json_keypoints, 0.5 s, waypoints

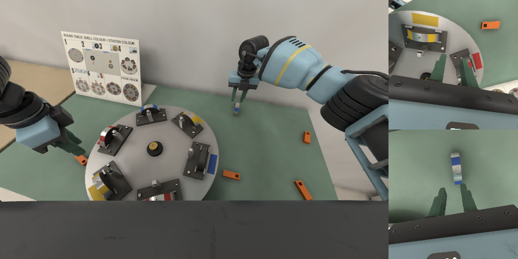R 647 -200 913, -1 -1 -100, -19 -98 1, 29. L 348 311 1010, 1 0 -100, 76 65 1, 29. Base. Head 0 54. Camera 182 0 1314, 59 0 -81, 0 -100 0
{"right": {"points": [648.1, -198.4, 1033.0, 652.0, -175.7, 912.8, 642.8, -223.7, 913.3]}, "left": {"points": [346.9, 310.7, 1130.4, 366.1, 326.8, 1010.5, 329.0, 295.2, 1010.3]}, "base": [0.0, 0.0, 0.000], "head": [-0.002, 0.944]}

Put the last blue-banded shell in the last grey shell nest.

{"right": {"points": [659.1, -218.4, 1027.0, 665.9, -196.2, 906.8, 652.9, -243.3, 907.3]}, "left": {"points": [346.0, 310.9, 1130.3, 365.2, 327.0, 1010.5, 328.0, 295.4, 1010.2]}, "base": [-0.1, 0.2, 0.000], "head": [0.003, 0.942]}
